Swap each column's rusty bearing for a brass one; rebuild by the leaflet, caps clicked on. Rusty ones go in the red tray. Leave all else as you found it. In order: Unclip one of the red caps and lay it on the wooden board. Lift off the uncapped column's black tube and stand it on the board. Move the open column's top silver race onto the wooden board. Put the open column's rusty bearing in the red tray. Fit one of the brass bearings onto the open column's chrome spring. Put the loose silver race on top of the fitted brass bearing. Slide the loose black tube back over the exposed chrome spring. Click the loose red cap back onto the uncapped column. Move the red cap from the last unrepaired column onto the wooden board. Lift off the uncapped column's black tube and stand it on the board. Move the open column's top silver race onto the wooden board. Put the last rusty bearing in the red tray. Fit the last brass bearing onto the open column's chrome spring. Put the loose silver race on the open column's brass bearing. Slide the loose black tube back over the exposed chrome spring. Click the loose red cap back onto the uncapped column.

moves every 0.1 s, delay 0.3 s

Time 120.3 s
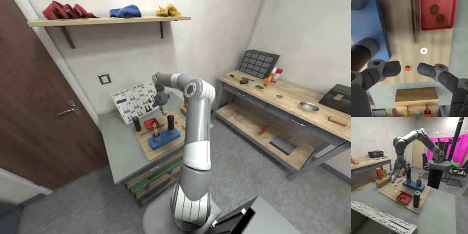C543 R475657435500600499459501591026t500474658i530625657m500523660r470624657e524565353

R503544517
R502541513
R502532508
R500521504
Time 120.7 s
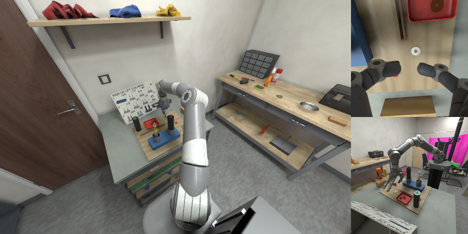C543 R477677445500600499459502591026t500474658i530625657m500523660r470624657e522580363

R500510501
hold
hold
hold
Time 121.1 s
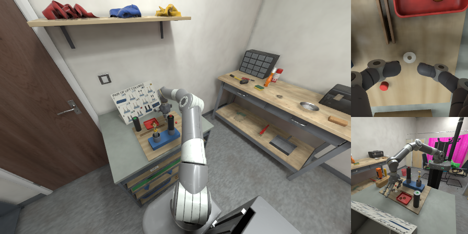C543 R478691449500600499459501591026t500474658i530625657m500523660r470624657e520589367

R500508500
R500516500
R500516500e503510503
R500509500
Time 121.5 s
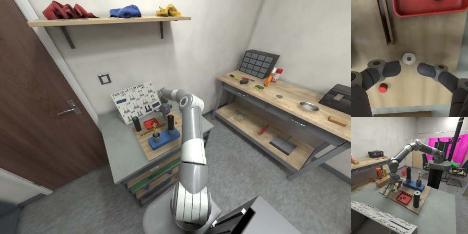C543 R478692450500600500459500591026t500474658i530625657m500523660r470624657e521590367

R500504500
hold
hold
hold
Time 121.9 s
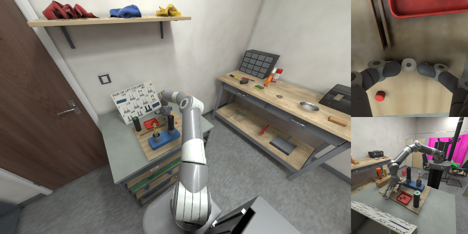C543 R479698449500600500459500591026t500474658i530625657m500523660r470624657e521593368

Rt500505500m500496500
R500500500m500495500
Rt500505500m500495500
Rt500504500m500495500
Rt500500499i500499501m500497499r500499501
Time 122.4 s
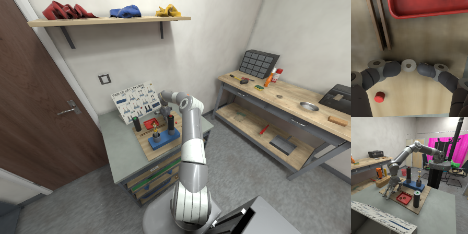C543 R478698450500600500459500591024t500475658i530625657m500522660r470624657e521593368

Rt500501498i500495504m500496497r500493505
Ri500493506r500493506
Rt500503499i500493506m500495498r500492506
R500499500i500492506r500492506
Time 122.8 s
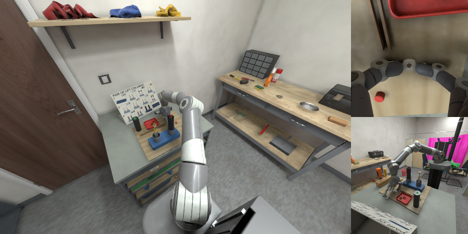C543 R478698450500600500459500591019t500478659i530625657m500520661r470624657e521593368

R500496500r500492506
R500491500r500492505
R499483498i500495503r500494504
R497476494i500495503r500496503
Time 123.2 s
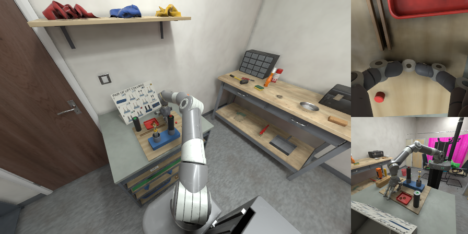C543 R478698450500600500459500591019t500477658i530615665m500519660r470613666e521593368

R491469486i500495503r500498501
R485464479i500496502r500498501
R482463474e502469485
R482463472e502470484
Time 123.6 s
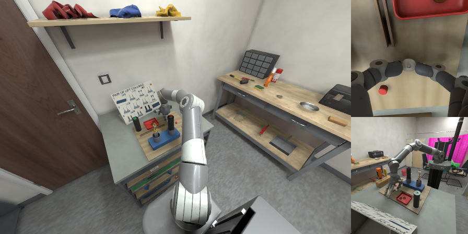C543 R477690448500600500459500591019t500477658i530609669m500519660r470607670e522585365

R483463473e500471483
R483462472
R485461472
R488460473
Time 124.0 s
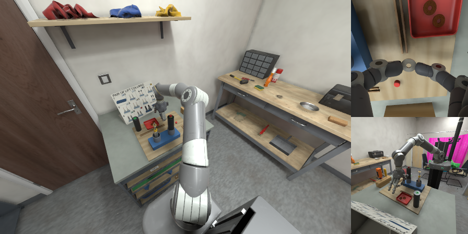C543 R470675438500600501459499591019t500477659i530605671m500519660r470605671e522574360

R491460472
R493460471e503474476
R495461469e505475474
R498464466
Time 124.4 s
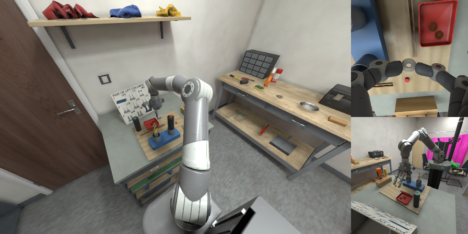C543 R464658426500600501459499591019t500477659i530605671m500519660r470605671e522561350

R502467463
R504471460
R506479459
R507487461e505480465
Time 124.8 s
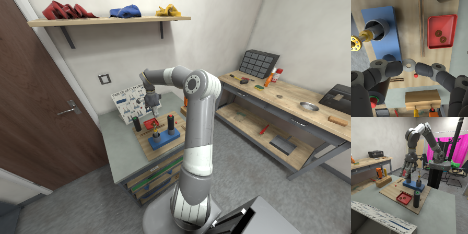C543 R462641412500600501459499591019t500477659i530605671m500519660r470605671e524548338

R505495470
R504501481
R502502492
hold
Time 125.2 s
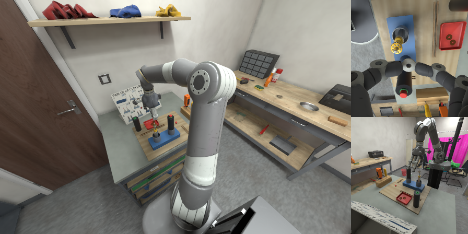C543 R464631394500600501459499591019t500477659i530605671m500519660r470605671e526537320

R500500500
hold
R500502500
R500509500
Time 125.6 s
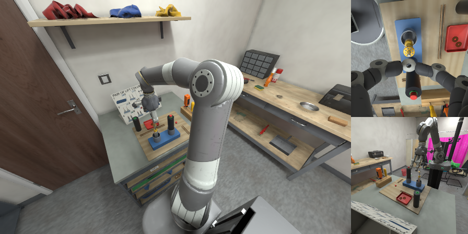C543 R465632389500600500459500591019t500477659i530605671m500519660r470605671e526535316

R501517500
R501519500
R500518500
R499514500
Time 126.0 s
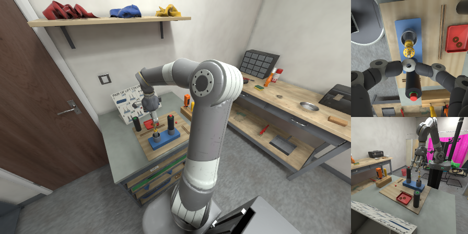C543 R465633389500600500459500591019t500477659i530605671m500519660r470605671e526535317

R500512500
R500511500
R500511500
R500507500
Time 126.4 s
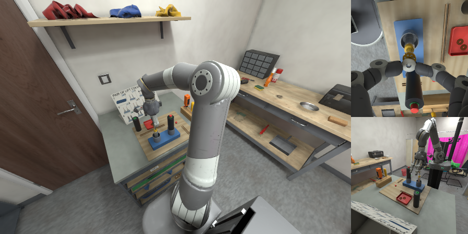C543 R465641389500600500459501591019t500477659i530605671m500519660r470605671e526537320

hold
hold
hold
R500499500m500497499
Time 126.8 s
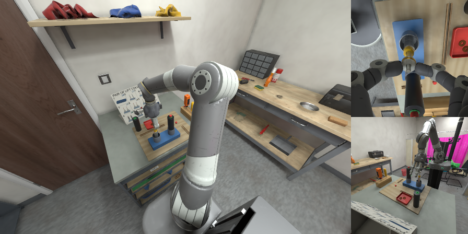C543 R465645389500600500459500591018t500477658i530605671m500519660r470605671e526538322

R500497500t500501500m500499500
R500491500t500499500m500501500
R499486500t500497500m500502500e502498495
R496484503t500496500m500504500
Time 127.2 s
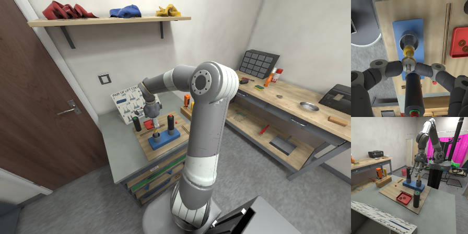C543 R465645389500600500459500591018t500477658i530605671m500519660r470605671e526538322

R491485508t500490500i500509495m500511500r500509494
R479490517t500485504i500512492m500518506r500514491
R469498524i500514490r500514490
R464509528i500510492m500509504r500510492
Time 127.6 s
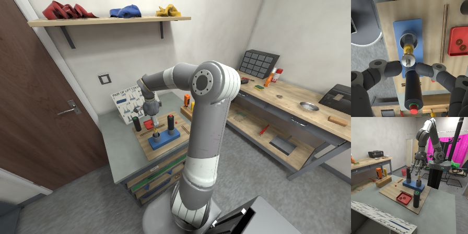C543 R464640389500600500459500591022t500475658i530605671m500521660r470605671e526537320

R463516529i500507494
R463521529t500498501i500504497r500505496e477530538
R463524528e475532535
R464526529i500501499r500505496e472532530
